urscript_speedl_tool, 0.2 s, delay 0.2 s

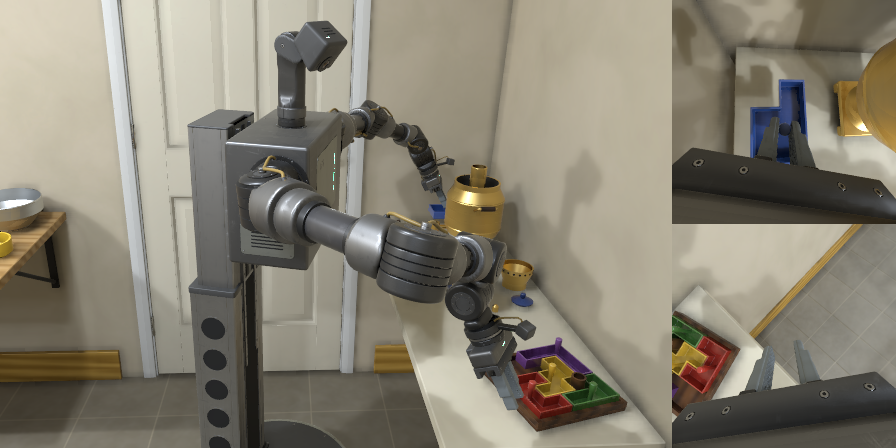R 346 691 877, 43 87 -25, -51 0 -86, 28. L 427 740 2050, 49 87 -7, -15 0 -99, 15. Base. Camera 861, 1 38 93, 100 -3 0

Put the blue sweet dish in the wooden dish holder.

speedl(in_tool([0.000, 0.000, 0.000, 0.00, 0.00, 0.00]), a=5) # right
rq_move(190) # right
speedl(in_tool([-0.064, 0.067, -0.151, 0.00, 0.00, 0.00]), a=5) # left
rq_move(255) # left
set_base([0.000, 0.000, 0.00])
